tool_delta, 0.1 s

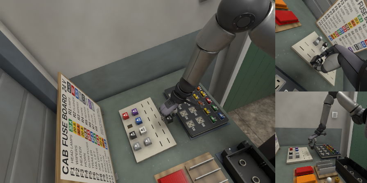R 20 636 340, 0 100 -1, -94 0 -34, 14, tips 12 20 104, 12 57 105, 6 38 54, -8 36 48. Base. Camera 737, -15 77 63, 98 19 0

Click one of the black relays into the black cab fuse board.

R526435503500500502486t501506498i501493499m500500500r500500500 B500500500
